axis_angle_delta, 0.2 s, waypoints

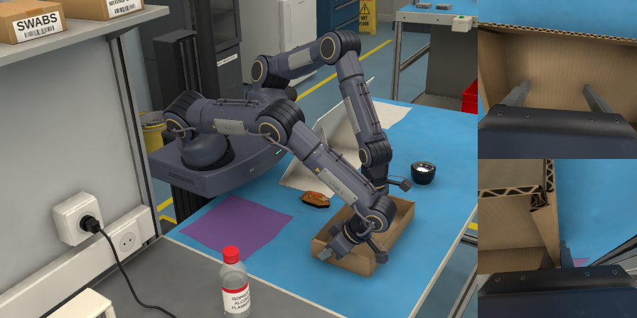R 493 -190 24, -63 -3 -78, 5 -100 0, 10. L 528 17 15, 1 0 -100, 5 -100 0, 99. Base. Camera 1032 -1102 880, -59 66 -47, 77 63 -8

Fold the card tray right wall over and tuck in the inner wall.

right position: -0.6 0.3 -1.4; rotation: 0.04 1.00 -0.08 2.9; gripper: 0.7
left position: -0.3 0.1 -1.3; rotation: -0.28 0.96 0.00 0.6; gripper: 9.9
base: 0.0 0.0 0.0
